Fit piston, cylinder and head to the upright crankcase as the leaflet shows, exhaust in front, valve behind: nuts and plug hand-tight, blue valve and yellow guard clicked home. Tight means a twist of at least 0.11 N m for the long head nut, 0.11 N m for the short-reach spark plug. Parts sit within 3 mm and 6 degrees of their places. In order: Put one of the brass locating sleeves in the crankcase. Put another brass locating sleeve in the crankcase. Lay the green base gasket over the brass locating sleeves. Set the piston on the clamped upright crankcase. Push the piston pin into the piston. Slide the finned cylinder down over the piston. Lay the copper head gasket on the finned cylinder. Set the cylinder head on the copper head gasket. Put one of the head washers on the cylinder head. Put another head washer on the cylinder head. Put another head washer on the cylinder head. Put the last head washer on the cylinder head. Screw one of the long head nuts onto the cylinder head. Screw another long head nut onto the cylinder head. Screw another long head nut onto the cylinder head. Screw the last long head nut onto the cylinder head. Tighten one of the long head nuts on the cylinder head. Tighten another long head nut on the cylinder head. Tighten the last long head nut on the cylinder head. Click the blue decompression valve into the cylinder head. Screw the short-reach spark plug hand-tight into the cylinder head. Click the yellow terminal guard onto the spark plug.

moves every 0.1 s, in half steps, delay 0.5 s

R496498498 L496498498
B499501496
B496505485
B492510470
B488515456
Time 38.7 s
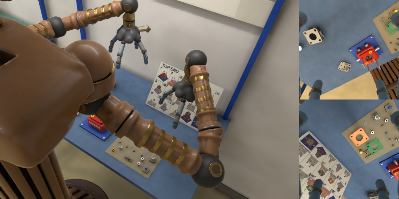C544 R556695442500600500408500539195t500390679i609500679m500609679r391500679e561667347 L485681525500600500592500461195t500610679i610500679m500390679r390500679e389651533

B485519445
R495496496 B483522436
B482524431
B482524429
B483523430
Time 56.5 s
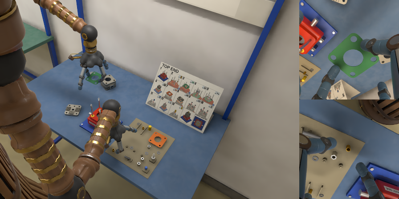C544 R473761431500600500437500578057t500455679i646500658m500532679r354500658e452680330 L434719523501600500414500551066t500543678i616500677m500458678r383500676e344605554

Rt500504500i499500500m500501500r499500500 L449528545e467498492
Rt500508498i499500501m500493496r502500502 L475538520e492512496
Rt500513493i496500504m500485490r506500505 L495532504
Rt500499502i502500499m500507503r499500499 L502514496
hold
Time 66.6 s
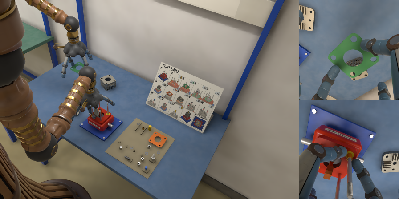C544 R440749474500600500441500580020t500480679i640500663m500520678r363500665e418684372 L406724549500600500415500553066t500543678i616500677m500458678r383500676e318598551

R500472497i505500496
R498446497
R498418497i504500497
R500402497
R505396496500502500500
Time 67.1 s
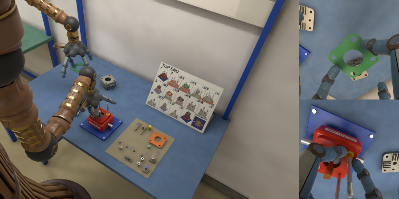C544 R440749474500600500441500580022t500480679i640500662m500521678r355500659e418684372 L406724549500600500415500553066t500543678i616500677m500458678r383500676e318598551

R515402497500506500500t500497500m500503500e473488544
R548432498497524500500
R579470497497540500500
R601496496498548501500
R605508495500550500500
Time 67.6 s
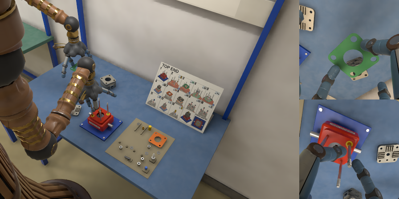C544 R440732474500600500441500581022t500479679i646500658m500521678r354500657e417684374 L406724548500600500415500553066t500543678i616500677m500458678r383500676e318598551

R605512495500552497500
R604512496500552497500e503480555
R604512496500552497500e506476562
R604514496500552497500e515474561
R604516496500550497500e522472561
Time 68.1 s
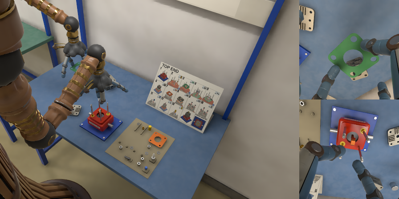C544 R455718474499600500464500593027t500477679i645500658m500524678r354500657e414681385 L406724549500600500415500553066t500543678i616500677m500458678r383500676e318598551

R602522498500550497500e528470559
R595536495500548497500e533474553
R585548495502542496500e533476543
R566554496502530496500
R543556498502520496500
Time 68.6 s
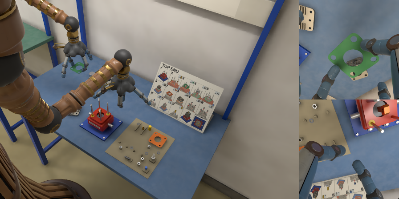C544 R484722474499600499513501599028t500477679i645500659m500524678r354500657e416676399 L406724549500600500415500553066t500543678i616500677m500458678r383500676e318598551

R528558497502514496500
R518558497500510497500
R509562496500506497500
R503564498
R502564496
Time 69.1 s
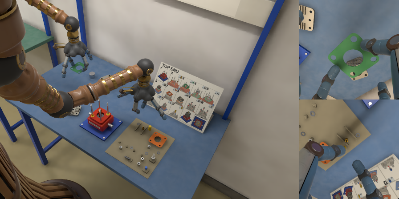C544 R509733474498600500551501586028t500477679i645500659m500524678r354500657e425669412 L406724549500600500415500553066t500543678i616500677m500458678r383500676e318598551

R499562498502500499500e511498505
R499554498e510496507
R499542498e512496503
R498524497
hold
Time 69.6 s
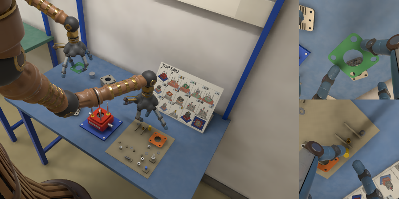C544 R514750473499600499558501581028t500476679i645500659m500524678r354500657e430668412 L406724549500600500415500553066t500543678i616500677m500458678r383500676e318598551

hold
R499498496
hold
hold
R499512496
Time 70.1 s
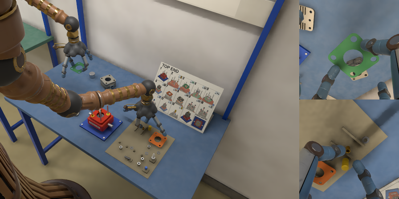C544 R514763474500600499558501581028t500476679i645500659m500524678r354500657e433668412 L406724549500600500415500553066t500543678i616500677m500458678r383500676e318598551

R500528493
R500532493
R499526496
R499512498502500499500
R499502498
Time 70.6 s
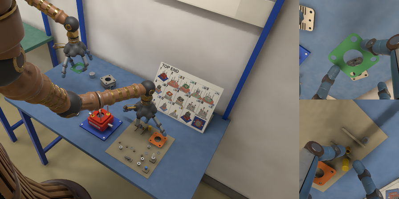C544 R514764474500600500558500581028t500477679i645500659m500524678r354500657e433668412 L406724549500600500415500553066t500543678i616500677m500458678r383500676e318598551

hold
hold
Rt500502500m500498500
Rt500505500m500496500
hold
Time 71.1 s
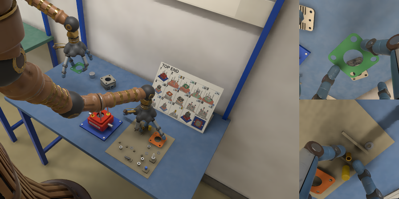C544 R514770473500600500558500581028t500476679i645500659m500524678r354500657e435668412 L406724549500600500415500553066t500543678i616500677m500458678r383500676e318598551

Rt500505500m500496500
Rt500505500m500495500
Rt500505500
Rt500505500m500495500
Rm500495500
Rt500501499m500499499
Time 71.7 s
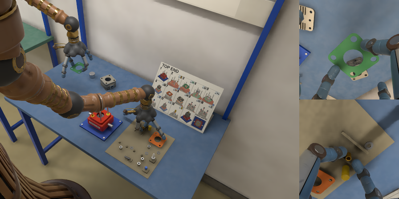C544 R514770473500600500558500581020t500481679i645500659m500521679r354500657e435668412 L406724549500600500415500553066t500543678i616500677m500458678r383500676e318598551

Rt500503498i499500501m500495497r503500503
Rt500505497i495500504m500493495r507500506
Ri492500507r507500506
Ri491500507m500494497r508500506
Ri492500506r508500506
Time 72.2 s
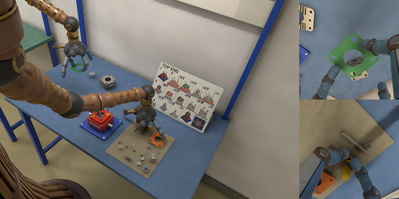C544 R514770473500600500558500581009t500487679i645500659m500515680r354500657e435668412 L406724549500600500415500553066t500543678i616500677m500458678r383500676e318598551

Ri494500505r508500506
R499494496i494500504r508500505
R499478496i495500503r508500505
R498456497
R498430497i497500502r507500504
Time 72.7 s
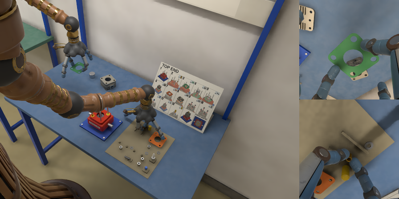C544 R514770473500600500558500581007t500487678i638500664m500514678r361500663e435668412 L406724549500600500415500553066t500543678i616500677m500458678r383500676e318598551

R496412498i496500502e480494510
R482404499501496502500e473496510
R464408501498492501500
R439422505498486501500i497500501r502500501
R419436507498480501500i496500502
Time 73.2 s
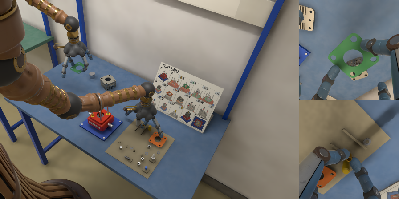C544 R514766473500600500558500581007t500488678i629500671m500515678r373500671e433669411 L406724549500600500415500553066t500543678i616500677m500458678r383500676e318598551

R411446507498478501500
R407450508498478501500
R406452507498478504500
R407452508498478504500e468504486
R407452508498478501500e467502489
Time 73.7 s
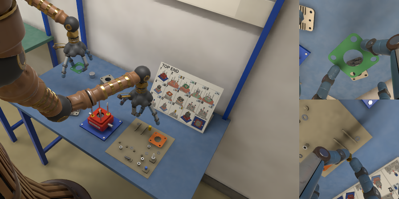C544 R506742474501600501553499585007t500488678i624500673m500515678r378500674e423671408 L406724549500600500415500553066t500543678i616500677m500458678r383500676e318598551

R407454508498478501500
R414464508500478503500
R426482507500482503500
R455508503498490501500
R482528499498496501500
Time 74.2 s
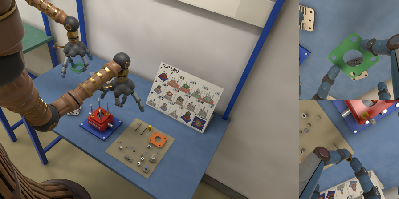C544 R479726478501600501532499595007t500488678i621500675m500515678r379500675e413676399 L406724548500600500415500553066t500543678i616500677m500458678r383500676e318598551

R498524497
R500508497500500503500
hold
R499498496
hold
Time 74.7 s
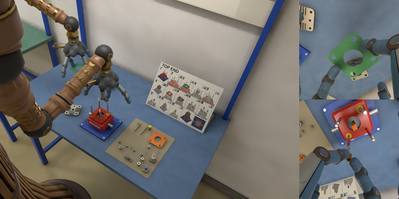C544 R461722480501600501518499598007t500488678i621500675m500515678r379500675e408677393 L406724548500600500415500553066t500543678i616500677m500458678r383500676e318598551

hold
hold
R501498494
hold
hold
